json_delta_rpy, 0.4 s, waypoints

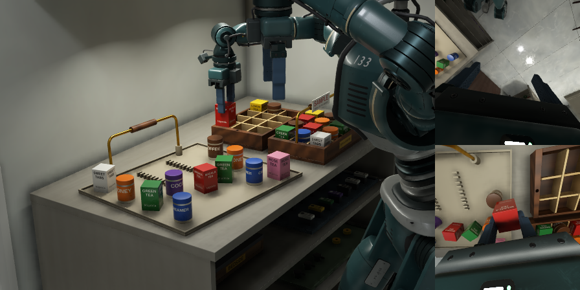R 364 -513 156, -1 1 -100, -56 -83 0, 42. L 334 269 437, 0 0 -100, 0 100 0, 110. Base. Camera 505 1489 776, -5 -94 -35, -100 7 -3

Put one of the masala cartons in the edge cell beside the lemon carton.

{"right": {"position": {"x": -53.8, "y": -143.0, "z": 0.1}, "rotation": {"roll": -0.4, "pitch": -0.1, "yaw": -2.4}, "grip": 0.30}, "left": {"position": {"x": 0.0, "y": 0.1, "z": 0.0}}}
